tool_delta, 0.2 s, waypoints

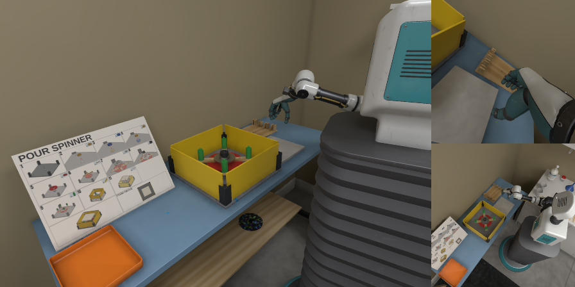R 284 433 1131, 0 100 1, -65 -1 76, 64, tips 15 8 124, 21 87 125, 4 87 125, -12 87 122, -27 87 110. Base. Camera 573, -2 44 90, 100 5 0

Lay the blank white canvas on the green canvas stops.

R509510507500501481501t500500500i501499500m500499500r500500500l499504499
